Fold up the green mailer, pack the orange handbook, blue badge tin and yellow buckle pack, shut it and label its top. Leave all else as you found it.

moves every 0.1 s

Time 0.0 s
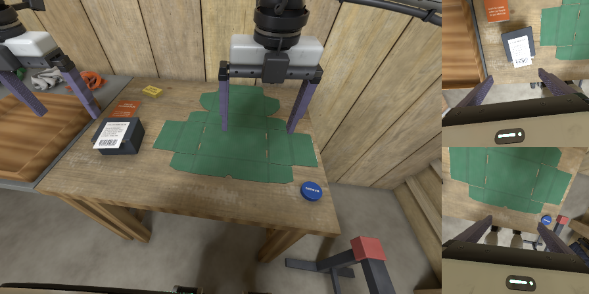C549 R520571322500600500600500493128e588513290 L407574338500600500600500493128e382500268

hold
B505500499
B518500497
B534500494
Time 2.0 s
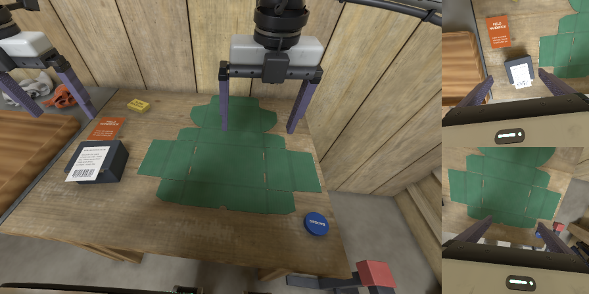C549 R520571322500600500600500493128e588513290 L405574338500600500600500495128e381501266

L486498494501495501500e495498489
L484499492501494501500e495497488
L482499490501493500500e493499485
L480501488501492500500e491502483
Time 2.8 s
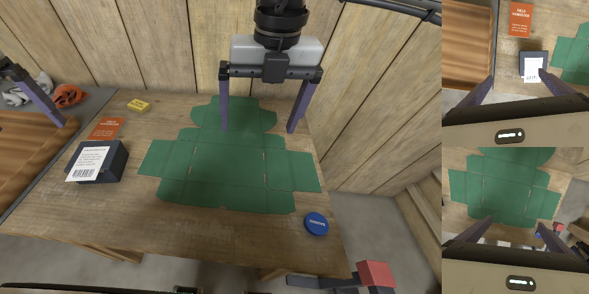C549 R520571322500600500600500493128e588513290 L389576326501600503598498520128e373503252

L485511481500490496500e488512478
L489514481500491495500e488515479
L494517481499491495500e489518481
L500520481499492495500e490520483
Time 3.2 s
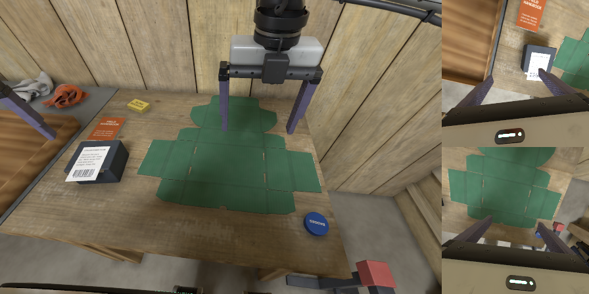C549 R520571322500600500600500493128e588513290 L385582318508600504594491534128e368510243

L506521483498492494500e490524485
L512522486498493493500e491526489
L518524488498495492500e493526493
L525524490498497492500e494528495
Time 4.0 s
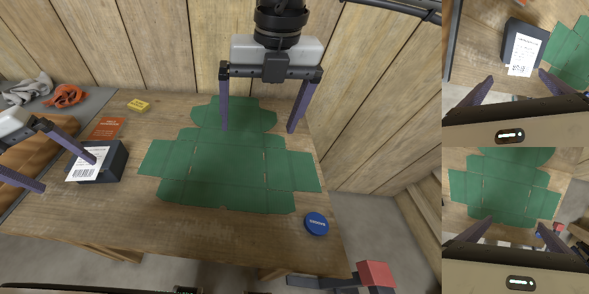C549 R520570322500600500600500493128e588513290 L408601310531595500587472542128e362534238

Re500500500 L548511498498505494500e502525518
L549508498499506495500e504522521
L549504499500508496500e505518523
L548503497500509497500e507513526
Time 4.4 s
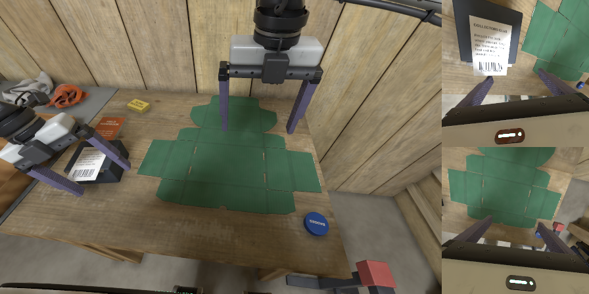C549 R520571322500600500600500493128e588513290 L429604309536593495589467533128e364544247

L546500496501509499500e508508527
L542498494501510500500e509504527
L538497493502510501500e511501528
L534497492502510502500e511496527
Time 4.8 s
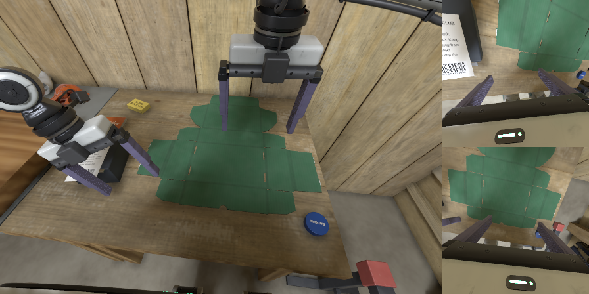C549 R520570322500600500600500493128e588513290 L447603306534594492593468519128e368546260

L529497492502509503500e512494526
L525497492503509505500e512492525
L520498491503508505500e513489523
L515498492503508506500e512485521
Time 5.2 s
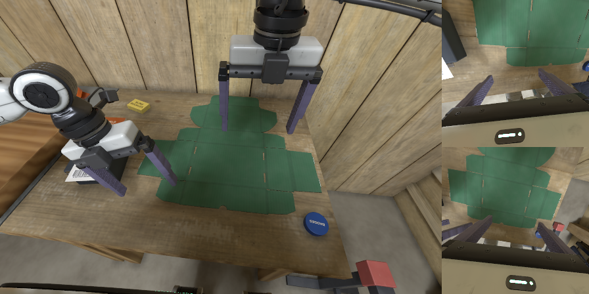C549 R520571322500600500600500493128e588513290 L457602303526596492597475505128e374543271

L511498492503507506500e511484518
L508499493503506506500e510485516
Re500500500 L505499494503506506500e510484513
L503499495503505506500e510484512
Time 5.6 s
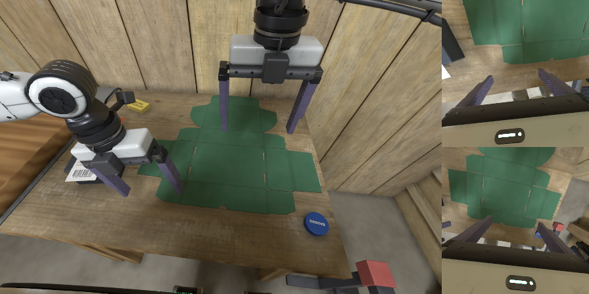C549 R520571322500600500600500493128e588513290 L460602300515599494599484494128e378536278

L501499496503504506500e507486509
L500500497503503505500e507486507
L499500497502503504500
L498499498502502504500e506491505
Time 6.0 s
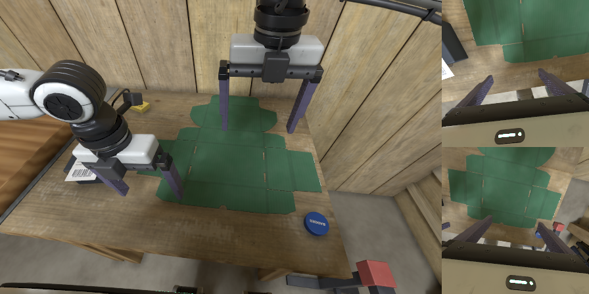C549 R520570322500600500600500493128e588513290 L460601298508600498599492489128e382530281

L498500499502501503500
L499500500501501502500
hold
hold
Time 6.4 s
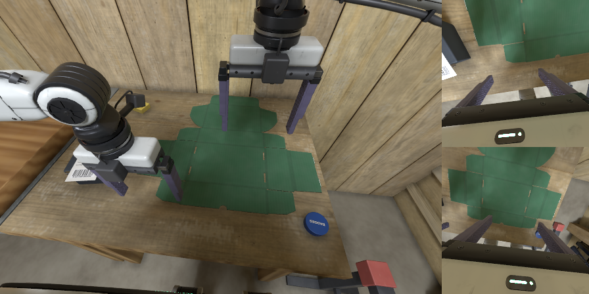C549 R520571322500600500600500493128e588513290 L459601298505600499599495488128e383528282

R512518491500501501490 L501503509500500500487e503498503
R524535482500501501481 L502507519500500500475e506498506
R530542479500502502500 L504509522e507503508
R528541478500502502471 L503510521500500500465e507505508
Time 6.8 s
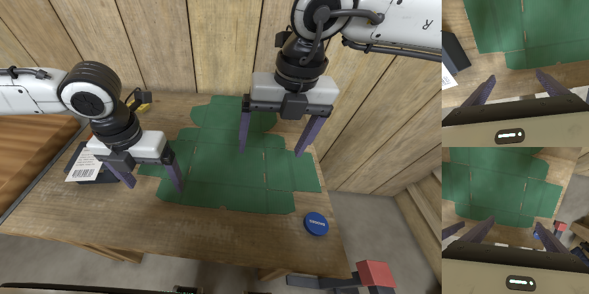C549 R530585314498600501600502491105e599519286 L460605306505600499599495488103e385529285

R527541478500502502500 L502512519
R528542479500502501491 L502515516501500500497
R526543481500501501500 L502516511
R522543483500501502500 L501516508
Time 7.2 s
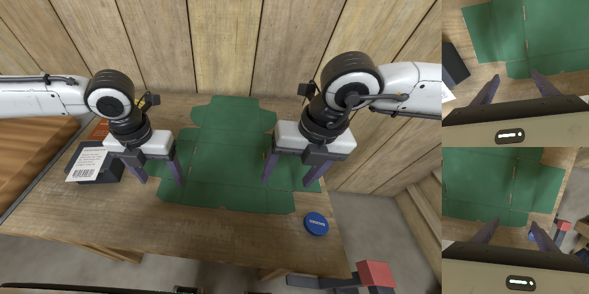C549 R540601306496600501599504489090e613529278 L461610312505600499599495488090e388531288

R515542488499501501500 L500517505
R508538494 L500516504
R502523498 L500510502
Re499498501
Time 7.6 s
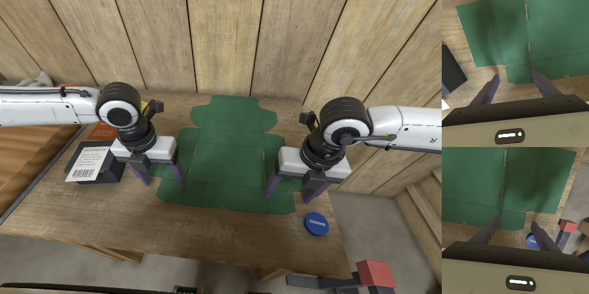C549 R544617303495600500599505488090e617537275 L461616313505600499599495488090e389534288

L500500499
R500499501
hold
hold
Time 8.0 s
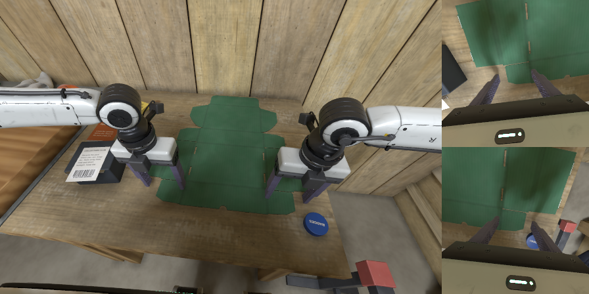C549 R544617303495600500599505488090e616536275 L461617313505600499599495488090e389534289

R497508501 L504508500
R495516501 L508516500
R494515501 L508515500
R493508501 L508508499
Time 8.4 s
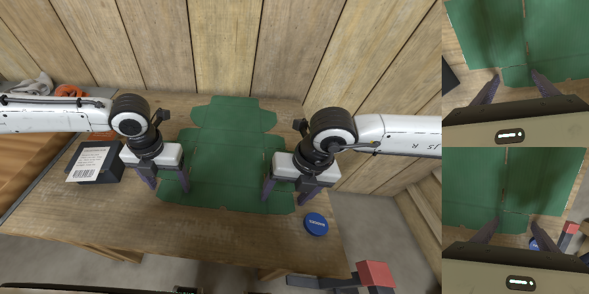C549 R542622303495600500599505488090e614538277 L464622313505600499599495488090e391537290

R491503501 L509503499
R490500502 L510500499
R492494501 L508495499
R493487501 L507488499
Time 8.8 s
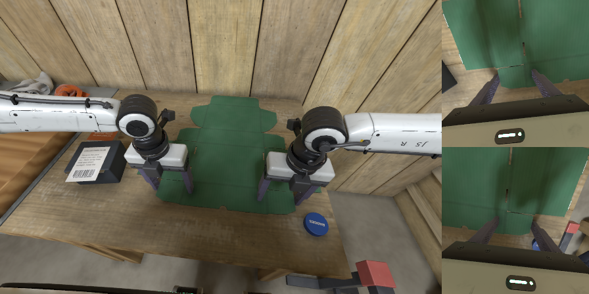C549 R540621304497600500599503488091e612539279 L466621313503600500599497488091e394537292

R491482501 L509481499
R489480501 L511479498e504488502
R485479502 L515479498
R481478502 L519479497
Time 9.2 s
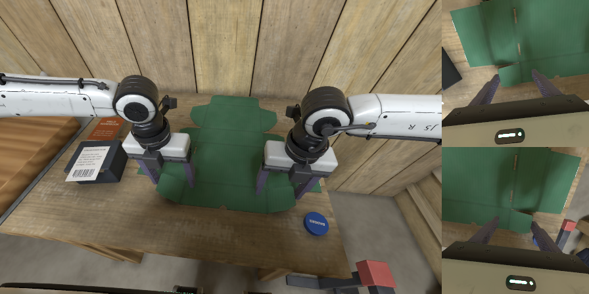C549 R538613304498600500599502488091e610535281 L469613313502600500599498488091e395532294

R476480503501499505500 L524481497499500495500
R473484503501499508479 L527484497499500492479
R473489504502500512500 L527489497499500488500
R475495503502500515460 L525496497498501485460
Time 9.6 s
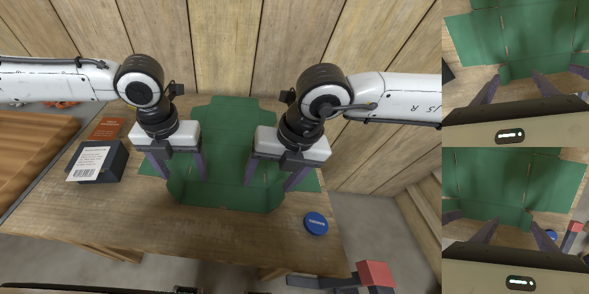C549 R528603306489599502599511488090e607532284 L478603312511599499599489489087e398529296

R478504503502499517460 L522505497498501483460
R481514503501499518460 L519515498497501482460
R485525502501500517460 L513523499497500483472
R489530502502500515476e519523483 L509526499498500485500
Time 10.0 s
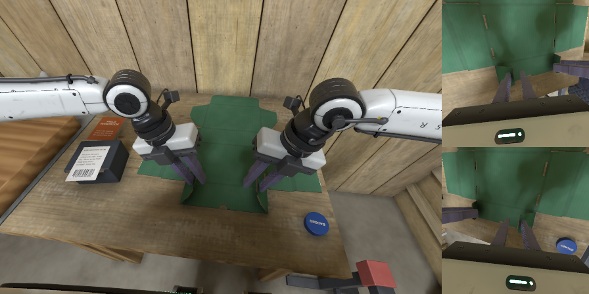C549 R521608306467594504594533488025e612538279 L486608310534594496593466489025e393536292

R487522501502500514500 L513519498499500488500e491517492
R488516501501500510500 L513515498499500492500e498510498
R491514501 L510514499500500495500
R494512501 L506513500500500498500
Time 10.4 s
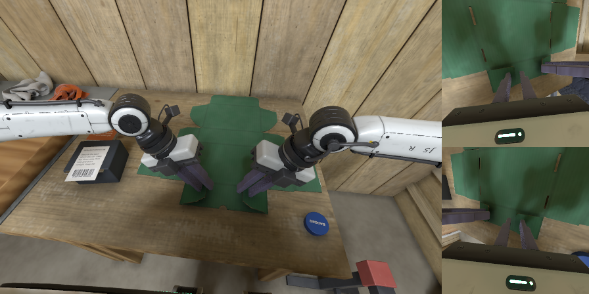C549 R516615307457590505589543489025e615544276 L490615310544590495589456489025e390542290

R497507500 L502507500
hold
hold
hold
hold
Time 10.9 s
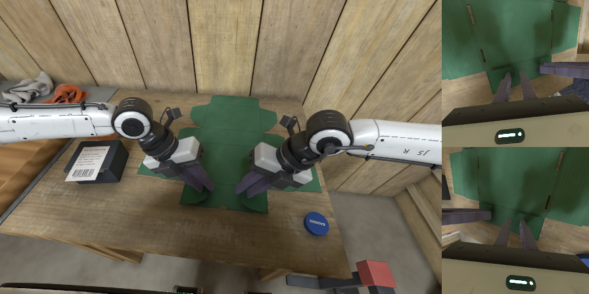C549 R516616307457590505589544489025e614545277 L491616310544590495589456489025e391543290

R506483500500500495518 L494483501501500505518
R512465499499500490540 L488466501501500511540
R516457499498500486540 L484457503502500515540
R520461502498500484540 L481461507502500516540
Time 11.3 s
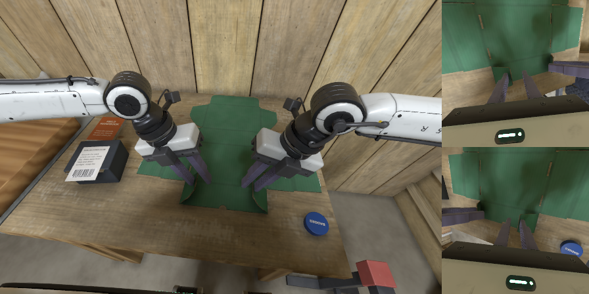C549 R520604306468595504594532489028e612537279 L486604311531595497594469489050e393535292

R523476518499500487540 L482476522501500513531e514476508
R524493534499500491533 L484493538500500508515
R525505543498500494500 L485504547500500506500
R524509545499500495520e493501506 L486509550501500505500
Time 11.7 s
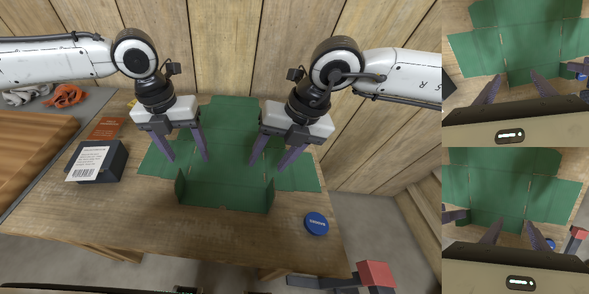C549 R530599319483599502598517488065e608532282 L479599325517599498598483489084e399529296

R524510545500500496500e491500507 L487511550501500504500
R524510546501500496500 L487511550501500504504
R525511546500500496500 L486511551501500504500
R524511546500500496505 L487511551502500504500
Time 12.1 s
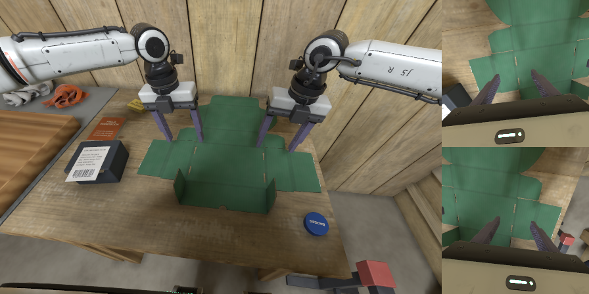C549 R541603338489599500599511488085e603533286 L473603346511599498599489488088e408532301

R523513546501500495500 L487513550502500504500
R522516543501500495500 L488517546502500504500e534506513
R516525530 L492525533501500503500e527510508
R509531516 L496529519502500502503
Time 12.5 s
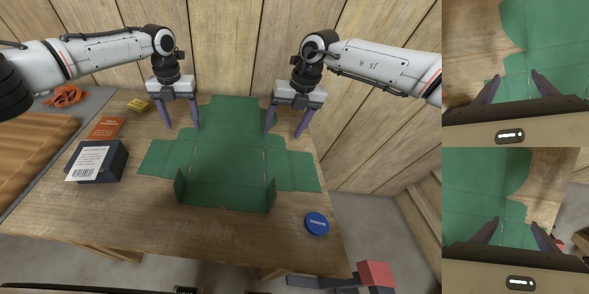C549 R550609354494600500599506488090e594537292 L469609364506600498599494488088e421535305

R504521507 L498522508
R500507502501500499500
hold
R500500500
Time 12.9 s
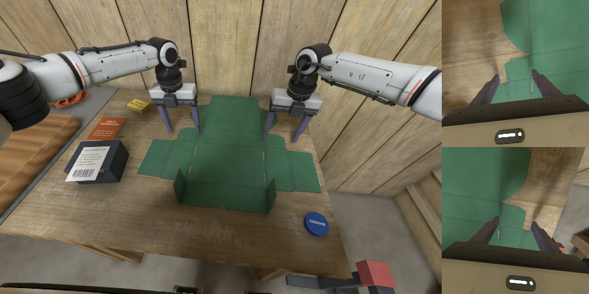C549 R551616357495600500599505488090e592539292 L468616367505600499599495488091e423538306

hold
hold
hold
R496509500 L503509500
R492516500 L506517500
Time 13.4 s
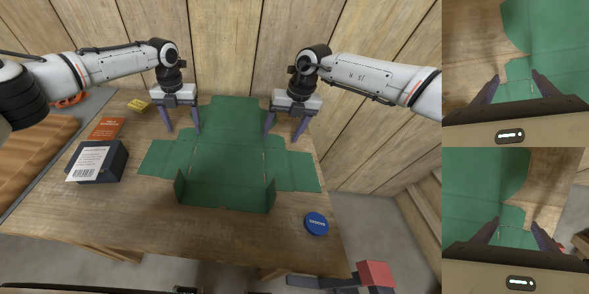C549 R551617357495600501599505488090e592540293 L468617367505600500599495488091e423539306

R492515500 L508515499
R492508501 L508508499
R491504500 L509503499
R490500501 L510500499
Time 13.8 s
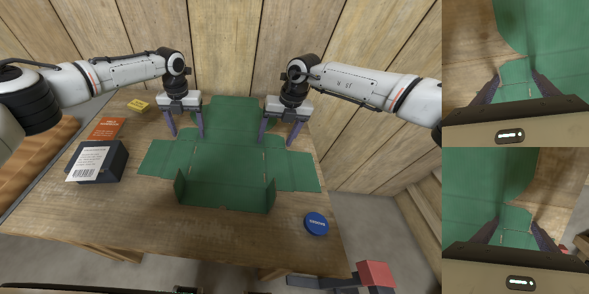C549 R547622357495600501599505488090e589542294 L472622367505600500599495488091e426542306

R492494501 L508495499
R493487501 L506488499500501499497
R491482500 L508482499
R489480501 L511480499
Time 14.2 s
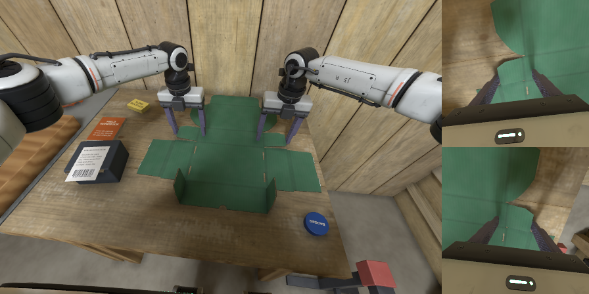C549 R546619357497600500599503488091e588540294 L473619366503600500599497488092e427540307

R485479501500500502500 L516479498
R481478502 L521479497
R477480502501500504500 L526481496499500496500e510490501
R475484503501500507479 L529484496499501493480e508491501
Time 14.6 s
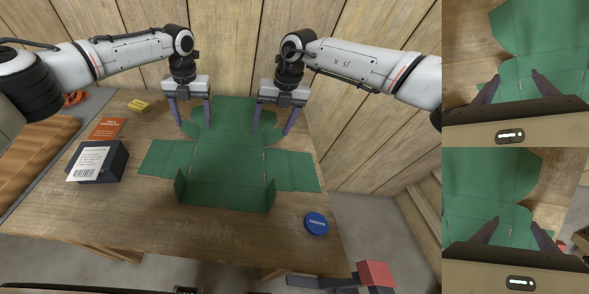C549 R541608358496600501599504487091e585536296 L479608366504600500599496488090e430535307

R475489503501499511500 L530490496498501488500
R477495503501499514460 L529500496497501485474
R480504502501500516460 L522508497497500484500
R482513502501500517460 L517514498498500484476
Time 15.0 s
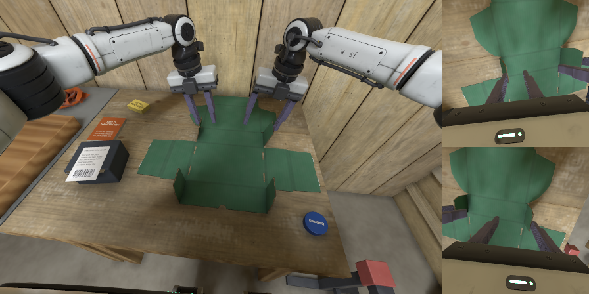C549 R532602360481598503597519488091e587536296 L490603365521598498597479488044e429535308

R483525502501500517500 L513521498498500485500
R484536502501500517500 L513522500497500485500
R489543501501500515460 L514523501497500488500
R488528502502500512474 L515518500499500492500
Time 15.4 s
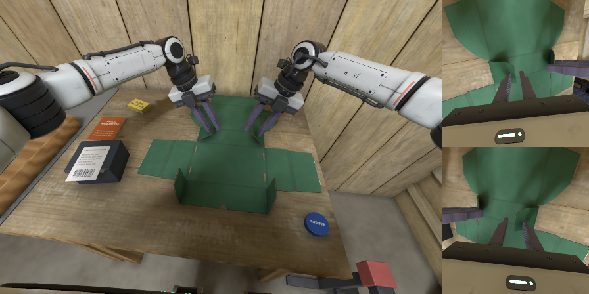C549 R526612359462592504592538488030e591545292 L495612363540592494591460489025e425544305

R490512501 L510512498500500495500
R493510501 L505511499
R497507501501500501500 L502508500
hold
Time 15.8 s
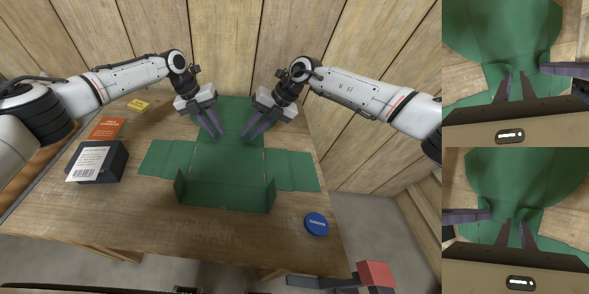C549 R523616360457590505589543489025e591549292 L499616363544590494589456489025e426548306

hold
hold
R506484500499500495518 L497493500501500503508
R512466499498500489540 L495485501501500505516
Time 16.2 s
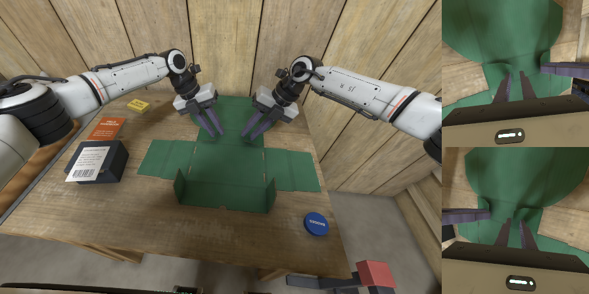C549 R524616360457590505590543488025e591547292 L498616363543590494589456489025e426547306

R515457497498499485540 L494481501501500505500
R516460495498500484536 L494482500500500505529
R510473493496506489500e492475503 L492482501500500506500
R502488491494512495489e494485502 L492482500501500507515
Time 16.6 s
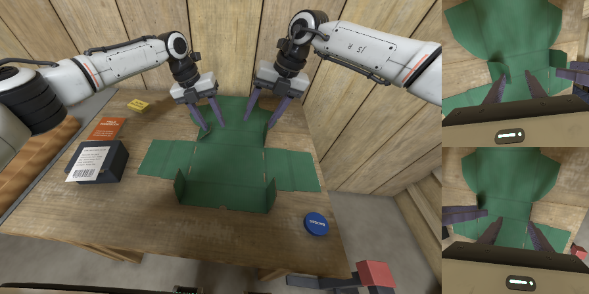C549 R530598358478598502596522484071e588535294 L495608364535594496593465489054e427541306

R498496490493515498500 L491482500501500508500e503482502
R496499490492516499479 L490483500501500508509
R494500489492517500500 L488484499501500507500
R493502489493517500490 L485489496500500507503
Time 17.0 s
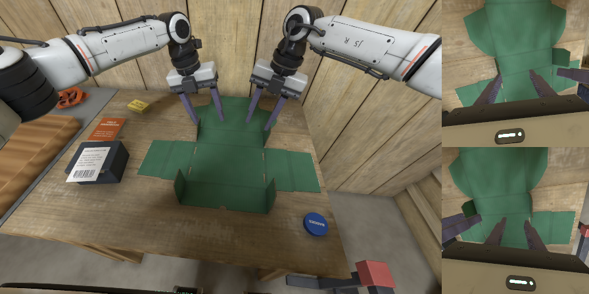C549 R529597354480598497591517463050e586533295 L491601364525597497596475488078e427535307

R493502489493516500500 L482493494500500506500
R493502489493516500489 L481498490500500504503
R494503490493517499500 L479500489500500504500
R494504492493517499495 L479500490500500504500
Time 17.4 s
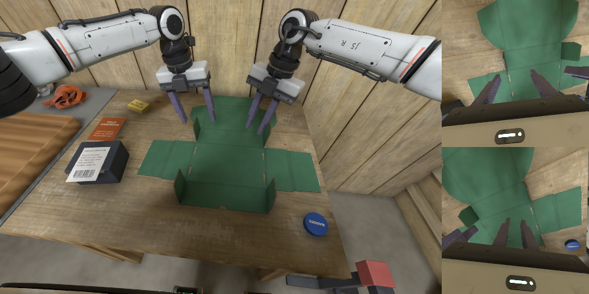C549 R526598349479597492579512439029e586533295 L483599360517598498598483488084e421532305

R495506493492516499500 L479501490501500504500e483494495
R495508495492516498496 L479503489500500504504e482493493
R495509496493516497500 L479503488500500504500
R495510498493516497496 L479503489500500504500
